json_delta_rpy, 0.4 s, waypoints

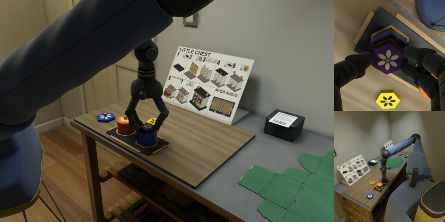R 546 -64 95, 0 1 -100, -86 52 1, 44, tips 0 -36 177, 15 31 178, -15 31 178. Base. Camera 300 -876 545, 33 84 -42, 93 -36 2

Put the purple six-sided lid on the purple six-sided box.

{"arm": {"position": {"x": 0.1, "y": -0.1, "z": -0.5}, "grip": 0.32, "thumb": {"thumb_x": 0.0, "thumb_y": -4.0, "thumb_z": 1.0}, "index": {"index_x": 0.0, "index_y": 2.0, "index_z": 0.0}, "middle": {"middle_x": 0.0, "middle_y": 2.0, "middle_z": 0.0}}}
